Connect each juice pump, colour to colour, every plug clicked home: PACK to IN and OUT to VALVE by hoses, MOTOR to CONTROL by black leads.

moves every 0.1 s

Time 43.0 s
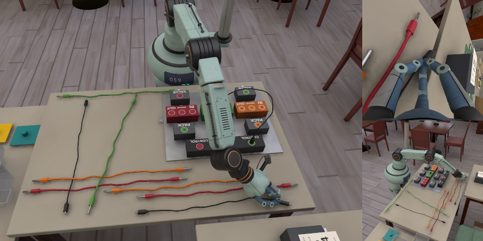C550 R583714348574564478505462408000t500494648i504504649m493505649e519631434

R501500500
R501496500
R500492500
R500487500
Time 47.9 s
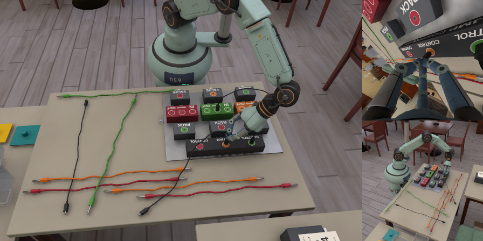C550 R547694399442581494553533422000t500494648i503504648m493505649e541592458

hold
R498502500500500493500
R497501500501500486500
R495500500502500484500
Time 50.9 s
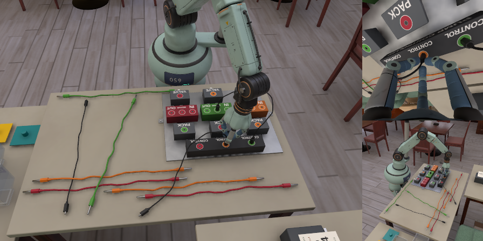C550 R546695399486599499563508423012t500485647i512507646m488507646e524579461

R500480500t500499500m498501500
R501477500
R500472500
R500467500
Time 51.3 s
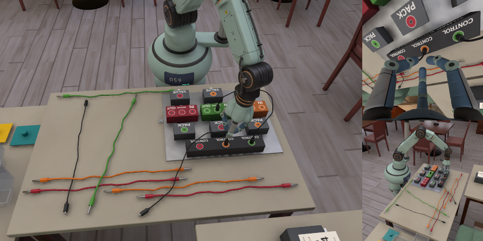C550 R546684399486599498563508423020t500482647i515508646m484509646e522574465

R500466500
R500468500
R500480500
hold
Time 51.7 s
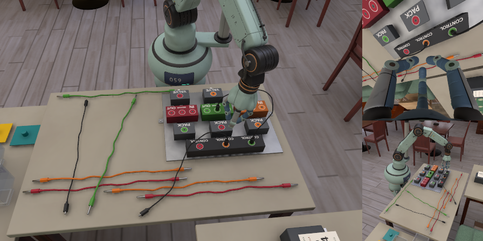C550 R546671399486599498563508423019t500482647i515508646m485509646e520570469

hold
hold
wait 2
B499499500
B497493500
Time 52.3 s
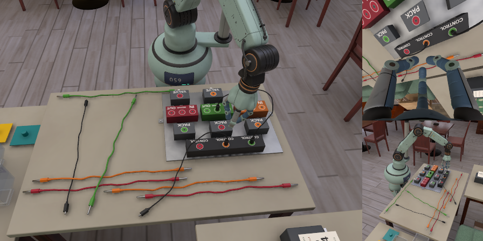C550 R546671399486599499563508423019t500482647i515508646m485509646e520570469

B493485500
B489478500
B487473500
B485469500
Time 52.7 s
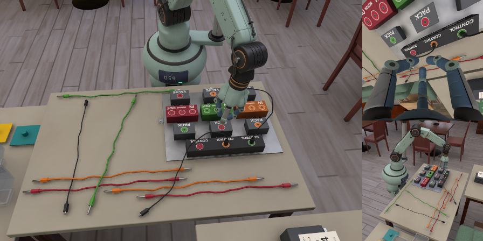C550 R537671403486599499563508423019t500482647i515508646m485509646e512570473

B485468500
B485469500
B486471500
B488476500
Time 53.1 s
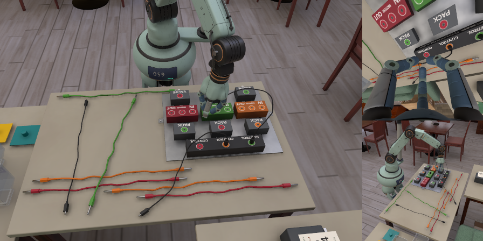C550 R523671410486599499563508423019t500482647i515508646m485509646e498570480

B492482500
B495490500
hold
hold
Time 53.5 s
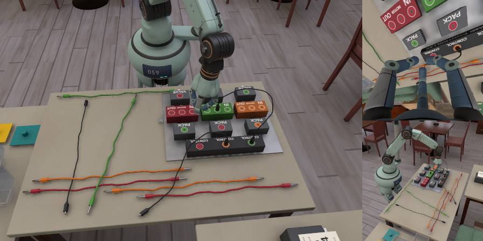C550 R518671413486599499563508423019t500482647i515508646m485509646e493570483

hold
hold
hold
hold
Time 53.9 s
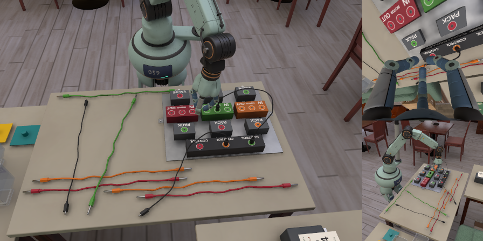C550 R519671413486599499563508423019t500482647i515508646m485509646e493570483

hold
R495500491498505501500
R490501483496510502500
R488502479494515503500
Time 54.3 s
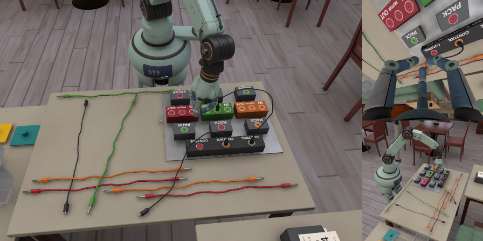C550 R516671409485599497557506418019t500482647i515508646m485509646e493571481

R488501478491520503500
R487501476488525503500
R485502474487527504500
R484502473486528503500
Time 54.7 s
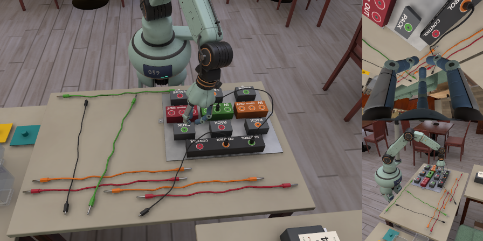C550 R510672398477597488525494403019t500482647i515508646m485509646e493575477

R485502472485528502500
R485501472484527501500
R485503473484526501500
R484504473483526500500
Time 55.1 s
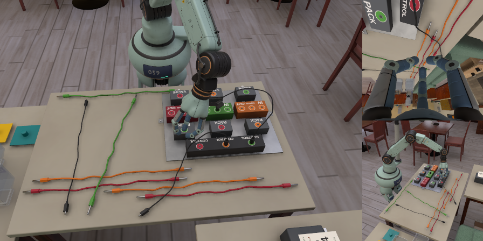C550 R503673386468592478485472405019t500482647i515508646m485509646e494580473

R484507472483527499500
R485509472482527498500
R485513473482526498500
R486516474482525498500
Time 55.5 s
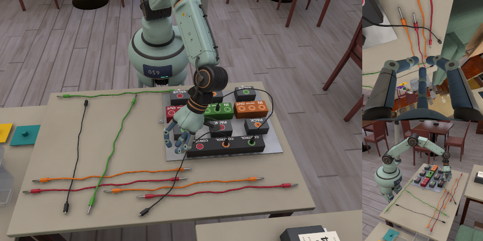C550 R497676373460586470449452429019t500482647i515508646m485509646e494587466

R486519475481525497500
R486521476480524496500
R486522476480524496500
R487523476479523495500
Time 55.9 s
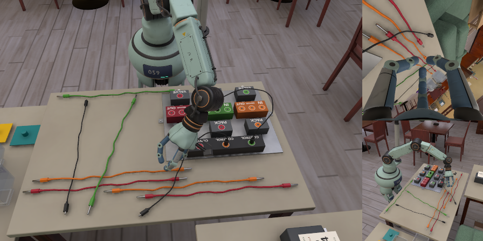C550 R490685362452579463426440468019t500482647i515508646m485509646e495599459

R487523476478522494500
R486522476478521493500
R487522477478520493500
R489521479479518493500
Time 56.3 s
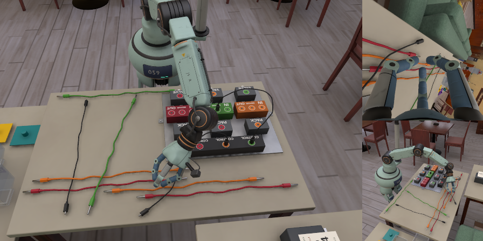C550 R484695351446571455417446513019t500482647i515508646m485509646e495612453

R490521481480516493500
R491521484484512494500
R493521488488508495500
R496519493493504497500
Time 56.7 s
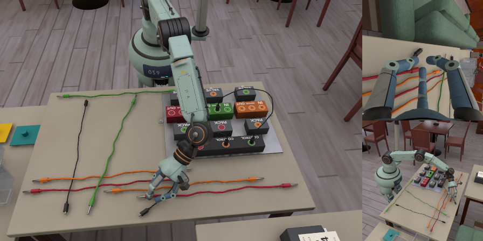C550 R480704344443565450418460541019t500482647i515508646m485509646e494624450

R498515497
R500508499
R500503500
R500500500500500500500
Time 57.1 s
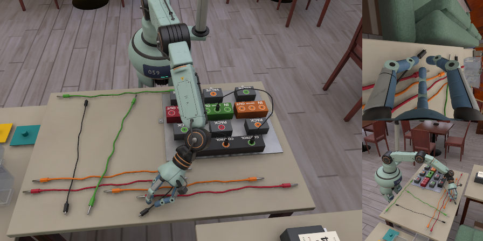C550 R480708343443564449418462543019t500482647i515508646m485509646e494628449

hold
R500501499
R498506496500502500500
R496511493500505500500
R496514494500505500500
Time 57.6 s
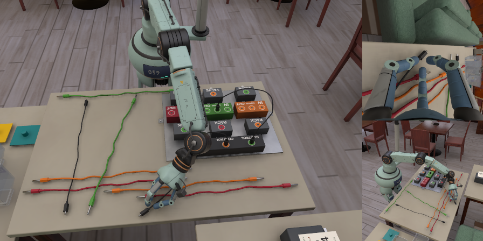C550 R479709342442565450419462545019t500482647i515508646m485509646e494635448

R497512497500503500500
R499510499
R499510500m495499502
R499509500m492499503
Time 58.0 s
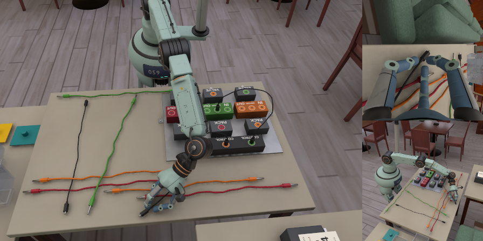C550 R478713341440565453421462548016t500482647i515508646m492510644e495642448

Rm489500504
Rm486499505
Rm484498505
Rm482498505
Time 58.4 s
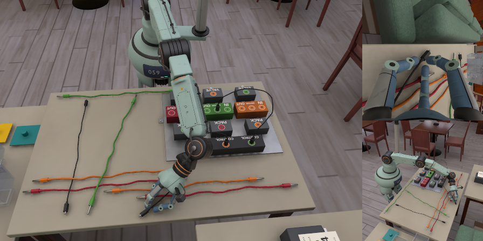C550 R479713341440565453421461548016t500482647i515508646m494511644e495642448

R498506499t500505500i496498500m492495504
R499505498m495495503
R500504498t500505500i496498500m497495502
R500504498t500505500i496498500m499494502
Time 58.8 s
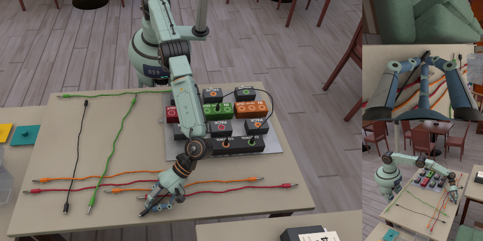C550 R478713340440565453421461548008t500487647i512507646m495508645e495643448

R500505499t500505500i496498500m499495502
Rt500505500i496498500m500495501
Rt500505500i495498500
Rt500506499i494497499m498497500
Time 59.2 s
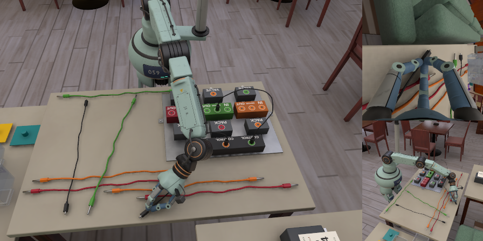C550 R478714340440565453421462548001t500492647i510505648m498506646e495644448

R500502500t500506499i493497498
R500499500t500507499i492496498m498497500
R500495500i492496498
R500490500i491496498
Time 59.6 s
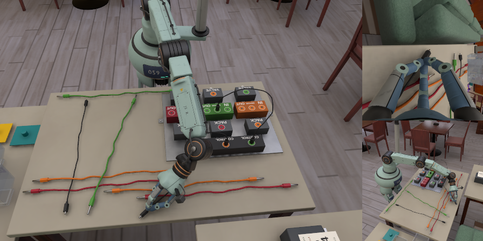C550 R478713340440565453421462548000t500495649i508504649m495507647e495642448

R500487500t500508496i491495495m505493497
R500484500t500514492i483490489m514489491
R500482500t500520488i476486482m521485485
R500488500t500500498i496498497m501496499
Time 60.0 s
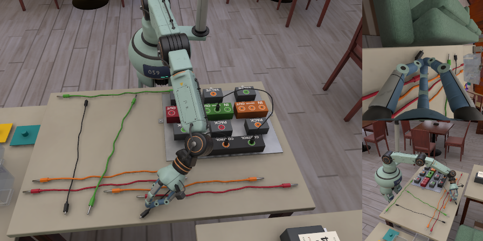C550 R478706340440565452421462548000t500496648i507504649m496506647e495636448

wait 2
Rt500512494i484492491m512491492
Rt500510495i487494493m510493494
Rt500505497i492497496m505496497
Rt500504498i493497497m504496498
Ri493497496m504496497
hold
Rt500501498i497500497m500498498
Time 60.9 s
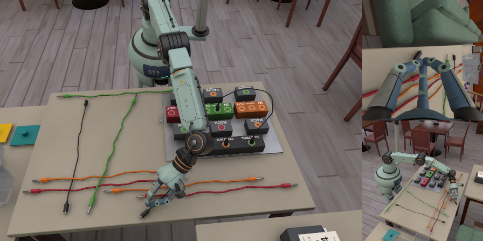C550 R478705340440565453421462548000t500493648i508503648m495505647e495635448

Rt500493499i504504498m494502499
Rt500489499i508506499m490505500
hold
hold
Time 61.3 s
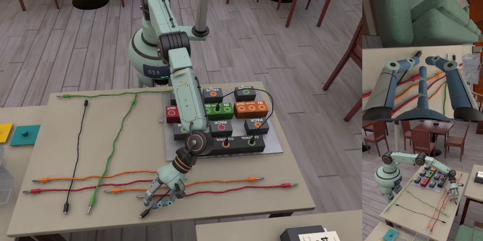C550 R478705340440565453421462548016t500484647i513508647m487508647e495635448

Rt500499500i502501500m498501500
hold
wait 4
R499508499503497496500
R499516498507494492500
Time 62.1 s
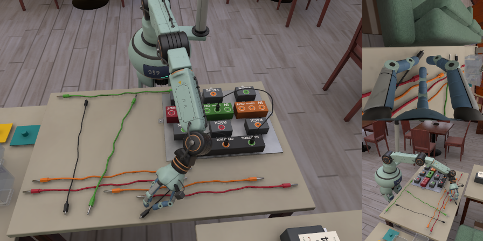C550 R478708340444568453418463544019t500482647i515509647m485509647e494635448

R498517498507494492500
R499514499505495494500
R500511500503497496500
R500508500
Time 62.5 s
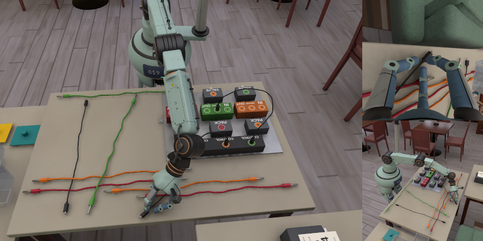C550 R478713339453575455413467537018t500482647i515509647m488510646e491636447

Rm498499500
Rm495499501
Rm494499501
hold
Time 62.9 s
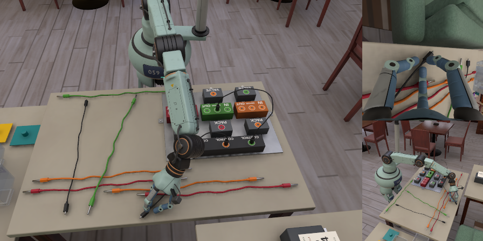C550 R478714339453576455413468537018t500483646i515509647m486508646e490637447

Rt500499501m495500502
Rm496500501
hold
R499503501t500504500i496497500m504497500
R498505501t500505500m504498500
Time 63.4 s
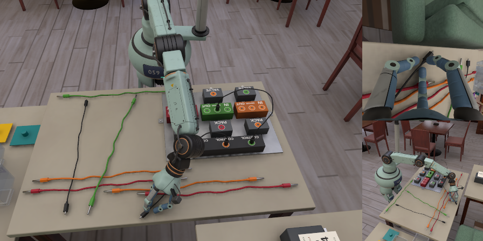C550 R478714339453576455413468537017t500484646i515508647m485508647e490637447

R498506501t500505500i495497500m504498500
R499506501t500504501i495497500m504498500
R499506500t500503501i499500500m503497501
R499506500t500504500m504497500
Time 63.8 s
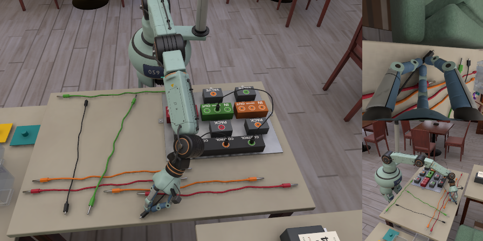C550 R478714340453575454413468537007t500492647i513507648m490506647e490637447

Rt500505500m505497500
Rt500505500m505496500
R498504500t500505500m500498499
R498499500t500505497i491494496m507493495
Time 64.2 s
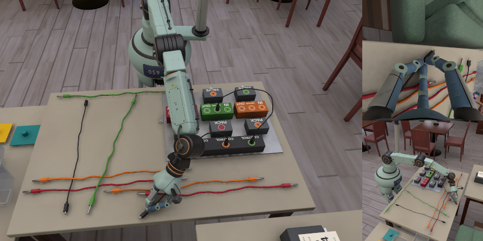C550 R479715340453575454413468537004t500495647i513508648m493507648e491637447

R498494500t500507496i489494495m510492494
R499489500
R500486500t500508496i492496496m510491494
R500483500i492495495m511491493
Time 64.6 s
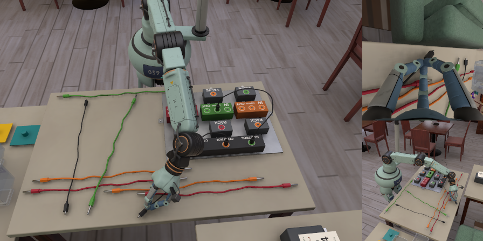C550 R478711340453575455413467537000t500495647i508505646m494506648e490633448

R500483500t500509495
R500491500
hold
Rt500508496i493496496
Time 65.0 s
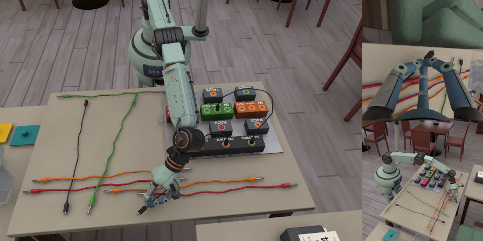C550 R478706340453576455413467537000t500495647i507504646m494506647e490630448

R500500500t500509495
hold
hold
Rt500508496
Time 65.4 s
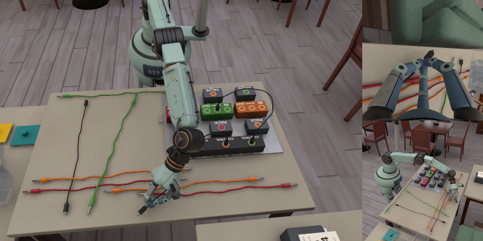C550 R478706340453576455413467537000t500495647i507504646m494506647e490630448

Rt500509495
hold
R502489502503497502500
R505473506507492506500
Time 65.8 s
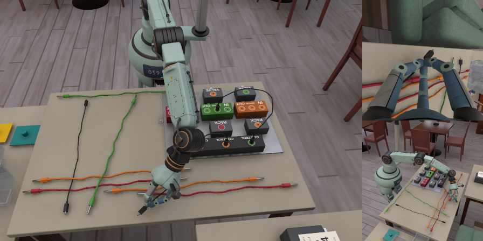C550 R478706340453576455413467536000t500495647i507504646m494506647e490629448

R509460509510487508500i491495495m511491493
R510452510512484510500i492496495
R511449511513483510500i491495495
R513449513514483510500t500511494i489494494m514489491
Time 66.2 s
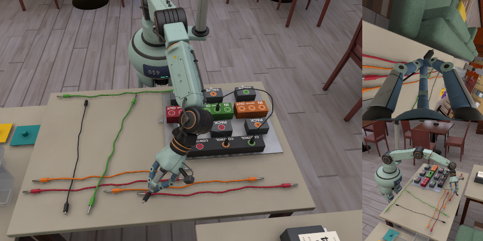C550 R483685344452576457414450507000t500495647i507504645m494506647e492613452

R517455519513483511500t500513492i488493492m516488489
R524463525513483511500t500515491i486492490m517487487
R531473532514482511500t500516490i484491489m519486485
R535483536514483511500t500518489i483490488m521485484
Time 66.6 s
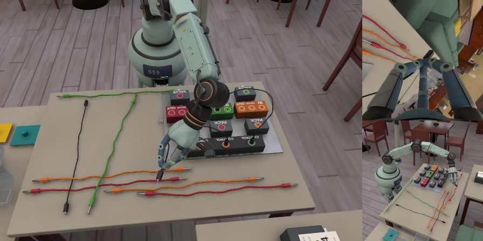C550 R493668355450576459426438474000t500495647i506504645m494506647e496598460

R536490538513483510500
R537493539514483510500
R537493539514483511500
R538493539514483511500
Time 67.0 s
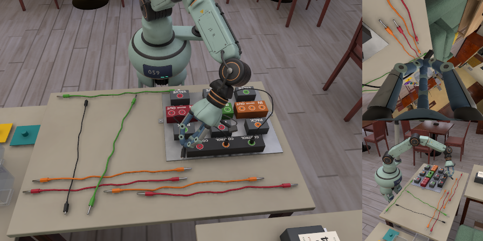C550 R506665370449576460444435448000t500495647i506504645m494506647e503587469

R537493539513483511500
R537493539513483510500
R537493539514483510500t500515491i486492491m518487487
R537493539514483511500t500517490i484491489m520486485
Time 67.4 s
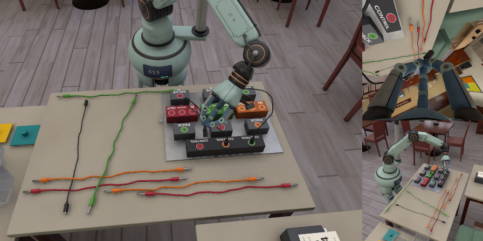C550 R524661390447575461476443422000t500495647i506504645m494506647e509581478

R537494538513484511500i483490488m521486484
R537495538513484510500t500517489
R538496539514483510500
R537498540514483511500
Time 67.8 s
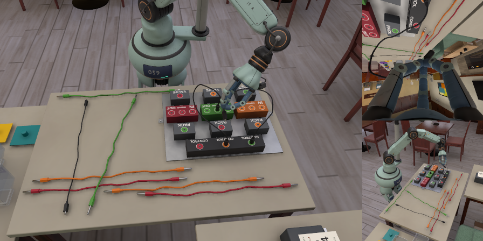C550 R541658407445574461507458410000t500495647i506504645m494506647e517579486

R537500540513483511500t500516491i485491490m519487486
R537500539513483510500t500517490i483490488m520486484
R537500539514483510500
R537500539514483511500t500512493i489493492m515489489
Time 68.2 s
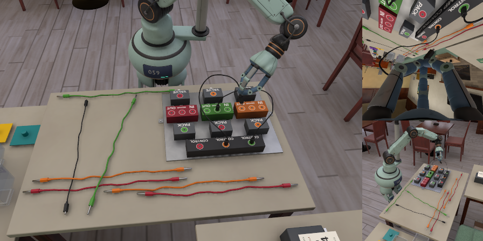C550 R555658423443572461533477409000t500496647i506504645m495506647e525580493

R538502539513483511500t500510494i491494494m513490491
R537505539513483511500t500509496i492495496m511491493
R533515536513483511500t500508496i493496496m510492493
R529528531513483510500
